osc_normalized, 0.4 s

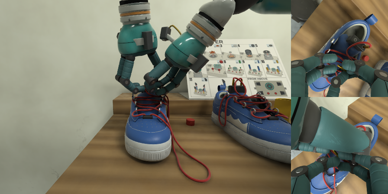R 503 -20 117, 40 53 -75, 76 -65 -5, 0, tips 0 -8 129, 12 6 131, -12 3 130. L 513 4 124, 37 -9 -93, 50 -82 28, 8, tips 0 13 129, 12 -12 130, -12 -12 131. Base. Head 0 10. Camera 188 0 159, 98 0 -17, 0 -100 0

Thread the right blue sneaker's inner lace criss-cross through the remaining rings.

[0.017, -0.009, 0.014, -0.115, 0.148, -0.150, 1.00, 0.000, 0.008, -0.006, 0.000, 0.000, 0.000, 0.000, -0.006, -0.007, 0.072, 0.120, -0.004, -0.156, -0.014, -0.144, 0.71, 0.000, 0.013, 0.000, 0.000, -0.015, 0.000, 0.000, -0.014, 0.000, 0.000, 0.000, 0.000, 0.000, 0.000]
